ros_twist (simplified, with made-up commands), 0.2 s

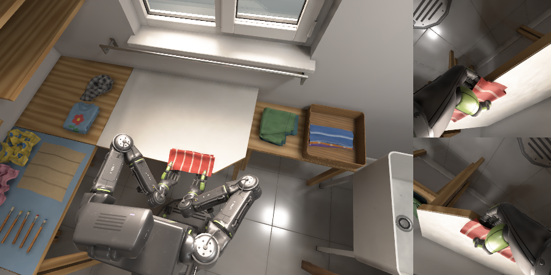R 357 -116 822, 100 -5 -2, -2 0 -100, 30, tips 15 24 124, 21 69 125, 4 70 125, -12 70 122, -27 72 109. L 358 72 824, 100 0 -4, 4 1 100, 30, tips 15 -24 124, 21 -69 125, 4 -69 125, -13 -70 122, -27 -72 109. Base. Camera 144 -255 1887, 36 16 -92, 25 -97 -7

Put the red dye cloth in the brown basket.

right_twist: {linear: {x: 0.000, y: 0.000, z: 0.000}, angular: {x: 0.00, y: 0.00, z: 0.00}}
right_gripper: {position: 0.029}
right_thumb: {thumb_x: 0.000, thumb_y: 0.008, thumb_z: 0.000}
right_index: {index_x: 0.000, index_y: -0.010, index_z: 0.000}
right_middle: {middle_x: 0.000, middle_y: -0.006, middle_z: -0.001}
right_ring: {ring_x: 0.000, ring_y: -0.010, ring_z: 0.000}
right_little: {little_x: 0.000, little_y: -0.008, little_z: 0.000}
left_twist: {linear: {x: 0.000, y: 0.000, z: 0.000}, angular: {x: 0.00, y: 0.00, z: 0.00}}
left_gripper: {position: 0.029}
left_thumb: {thumb_x: -0.001, thumb_y: -0.011, thumb_z: 0.000}
left_index: {index_x: 0.000, index_y: 0.009, index_z: 0.001}
left_middle: {middle_x: 0.000, middle_y: 0.008, middle_z: 0.000}
left_ring: {ring_x: 0.000, ring_y: 0.010, ring_z: 0.000}
left_little: {little_x: 0.000, little_y: 0.007, little_z: 0.000}
cmd_vel: {linear: {x: 0.000, y: 0.000}, angular: {z: 0.00}}
